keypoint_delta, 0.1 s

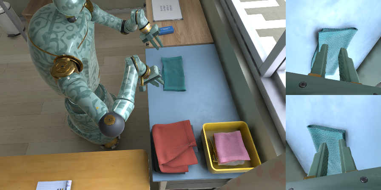R 36 807 600, 56 83 10, -83 56 -3, 20. L 48 805 868, 55 79 -26, 83 -56 3, 20. Base. Camera 1695, -5 83 55, 100 6 0

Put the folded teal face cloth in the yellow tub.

R506500504519488509472518499 L498495502 B500500500
